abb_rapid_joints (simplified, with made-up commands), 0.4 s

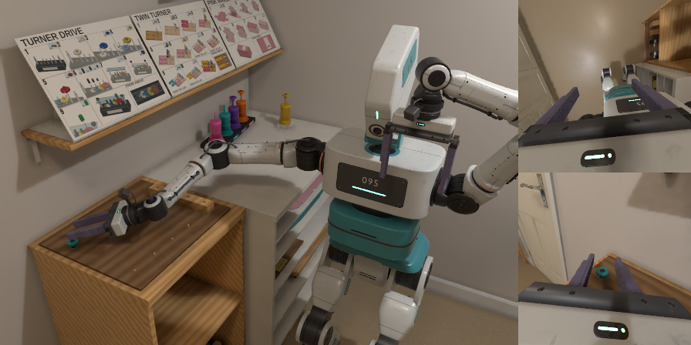R joints 78 70 -90 70 9 -53 -86, 608 -750 73, 56 -79 -25, -81 -58 0, 50. L joints 162 29 -107 91 -27 110 -117, 275 133 352, 0 0 -100, 0 -100 0, 128. Torso joints 245. Base. Camera 1260 299 876, -75 -45 -48, -52 85 0
T_ROB_R: MoveAbsJ [77.6,70.4,-89.8,70.3,9.3,-52.9,-85.7], v10, fine, tool0;
T_ROB_R: g_MoveTo 49.7;
T_ROB_L: MoveAbsJ [161.9,29.4,-107.2,91.2,-27.5,109.6,-116.6], v10, fine, tool0;
T_ROB_L: g_MoveTo 128.0;
Set_torso [244.6];
Set_base [0.0,0.0,0.0];

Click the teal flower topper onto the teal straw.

T_ROB_R: MoveAbsJ [76.3,69.8,-90.0,69.5,8.4,-52.3,-84.0], v30, fine, tool0;
